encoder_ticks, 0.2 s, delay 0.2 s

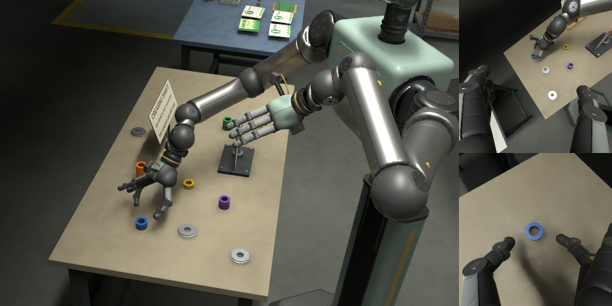R joints 25 37 -36 89 -42 -33 145, 640 -187 907, 55 31 -78, 51 -86 1, 64, tips 0 -42 145, 23 103 129, 0 40 146, -23 103 129. L joints 92 46 -53 144 -84 -1 -153, 428 50 1300, 44 -51 -74, -89 -36 -27, 126, tips 0 76 145, 23 -74 147, 0 -74 147, -23 -74 147. Torso joints 878. Base. Camera 954 1088 2065, -33 -74 -58, -93 36 7
2335,2471,1640,3064,1566,1669,3700,64,0,-42,145,23,103,129,0,40,146,-23,103,129,3092,2567,1441,3690,1094,2036,307,126,0,76,145,23,-74,147,0,-74,147,-23,-74,147,878,0,0,2048

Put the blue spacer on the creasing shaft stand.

2349,2427,1615,2980,1618,1689,3638,49,0,-34,145,23,102,130,0,32,146,-23,102,130,3092,2567,1441,3690,1094,2036,308,126,0,76,145,23,-74,147,0,-74,147,-23,-74,147,878,0,0,2048
